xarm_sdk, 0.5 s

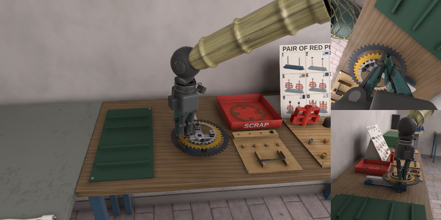R 682 29 95, 0 1 -100, 99 13 0, 8. Camera 119 229 558, 81 -20 -55, -25 -97 -2
arm.set_servo_cartesian([682.0, 29.5, 94.9, 179.8, -0.4, 97.3])
arm.set_gripper_position(58)

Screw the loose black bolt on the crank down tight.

arm.set_servo_cartesian([678.9, 29.2, 95.5, 179.7, -0.3, 109.2])
arm.set_gripper_position(172)
